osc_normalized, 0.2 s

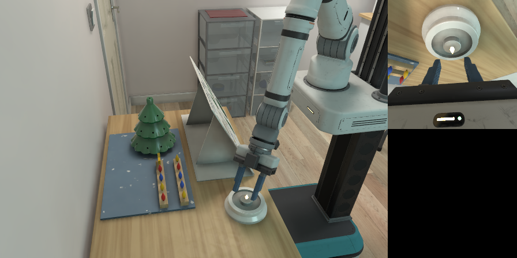R 486 379 871, 36 34 -87, -68 73 1, 46. Base. Camera 732 964 1494, -14 -82 -56, -99 17 0

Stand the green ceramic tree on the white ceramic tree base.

[0.176, 0.043, 0.187, 0.007, 0.034, -0.117, 0.16, 0.000, 0.000, 0.000]
